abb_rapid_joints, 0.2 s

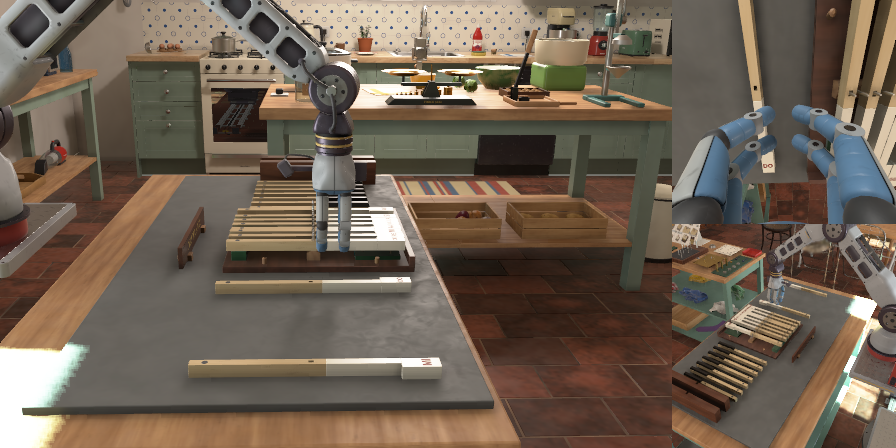R joints 8 43 88 0 50 -97, 902 -83 908, -1 0 -100, 1 100 0, 17, tips 18 -16 146, 18 17 147, -18 17 147, -18 -16 146. Torso joints 409. Base. Camera 866 -1159 1286, 4 95 -31, 100 -4 1
MoveAbsJ [7.7,42.5,88.2,0.2,49.6,-97.4], vmax, fine, tool0;
g_MoveTo 16.9;
Set_thumb [18.3,-16.4,146.3];
Set_index [18.4,16.5,146.8];
Set_middle [-18.4,16.5,146.8];
Set_ring [-18.4,-16.4,146.4];
Set_torso [409.4];
Set_base [0.0,0.0,0.0];

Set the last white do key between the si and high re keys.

MoveAbsJ [10.6,43.7,87.6,-0.1,49.0,-100.1], vmax, fine, tool0;
g_MoveTo 16.4;
Set_thumb [18.3,-15.6,146.4];
Set_index [18.4,16.3,146.4];
Set_middle [-18.4,16.1,146.3];
Set_ring [-18.4,-16.5,146.4];
Set_base [0.0,0.1,0.0];
